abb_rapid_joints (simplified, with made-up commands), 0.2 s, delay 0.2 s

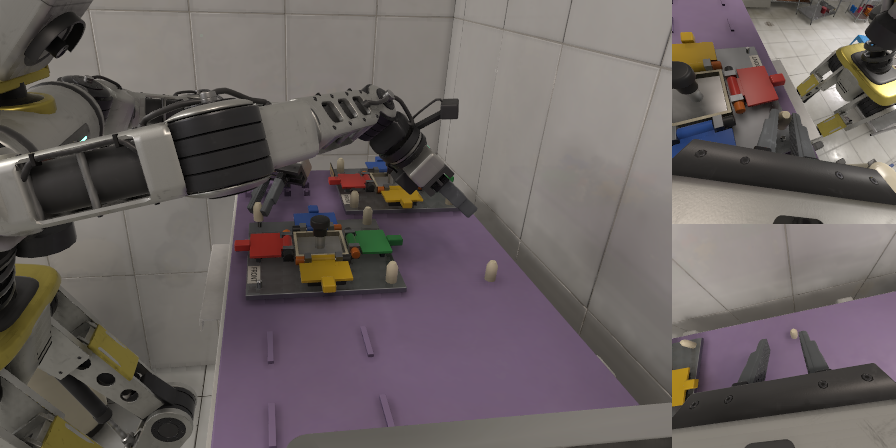R joints 106 12 -106 69 65 -60 -112, 675 -43 149, 74 0 -67, 1 -100 1, 42. L joints 65 55 -65 101 -50 84 -77, 361 129 71, -41 -70 -58, -86 50 0, 17. Torso joints 331. Base. Camera 378 -732 461, 13 89 -44, 99 -13 3
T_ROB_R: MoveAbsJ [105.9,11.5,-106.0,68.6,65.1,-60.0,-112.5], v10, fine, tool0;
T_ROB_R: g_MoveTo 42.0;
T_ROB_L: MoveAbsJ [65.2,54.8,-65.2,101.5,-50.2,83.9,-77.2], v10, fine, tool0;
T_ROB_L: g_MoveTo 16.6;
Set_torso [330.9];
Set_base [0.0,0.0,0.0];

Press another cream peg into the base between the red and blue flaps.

T_ROB_R: MoveAbsJ [96.9,1.6,-113.7,55.6,53.3,-60.0,-93.6], v300, fine, tool0;
T_ROB_L: MoveAbsJ [65.1,54.8,-65.2,101.5,-50.1,83.8,-77.3], v10, fine, tool0;
T_ROB_L: g_MoveTo 0.0;
Set_base [-0.1,0.0,0.0];
